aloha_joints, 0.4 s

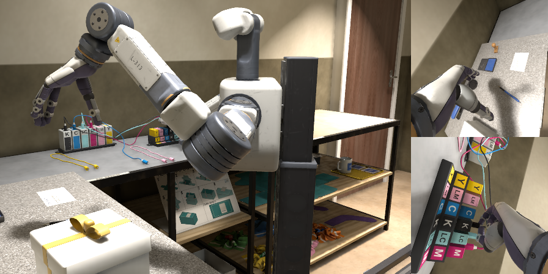R joints 51 99 -82 117 -21 -65 51, 449 -650 105, 20 -95 -23, 96 14 23, 0, tips 14 40 104, 19 55 108, 7 45 63, -11 43 56, -22 42 51. L joints 98 88 -53 108 91 -98 20, 418 465 313, 0 0 -100, -100 0 0, 96, tips 15 12 123, 21 -106 124, 4 -106 125, -13 -107 122, -28 -104 102. Torso joints 576. Base. Camera 38 1239 458, 11 -97 -22, -99 -12 0
[1.703, 1.531, -0.926, 1.882, 1.592, -1.703, 0.348, 1.00, 0.015, 0.012, 0.123, 0.021, -0.106, 0.124, 0.004, -0.106, 0.125, -0.013, -0.107, 0.122, -0.028, -0.104, 0.102, 0.886, 1.735, -1.430, 2.036, -0.363, -1.134, 0.890, 0.00, 0.014, 0.040, 0.104, 0.019, 0.055, 0.108, 0.007, 0.045, 0.063, -0.011, 0.043, 0.056, -0.022, 0.042, 0.051, 0.576, 0.000, 0.000, 0.000]

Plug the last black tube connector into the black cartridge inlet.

[1.708, 1.515, -0.922, 1.881, 1.586, -1.716, 0.357, 1.00, 0.015, 0.012, 0.123, 0.021, -0.106, 0.124, 0.004, -0.106, 0.125, -0.013, -0.107, 0.122, -0.028, -0.104, 0.102, 0.878, 1.732, -1.440, 2.027, -0.357, -1.120, 0.890, 0.00, 0.020, 0.052, 0.098, 0.023, 0.038, 0.098, 0.007, 0.045, 0.063, -0.011, 0.043, 0.056, -0.022, 0.042, 0.051, 0.575, 0.000, 0.000, 0.000]
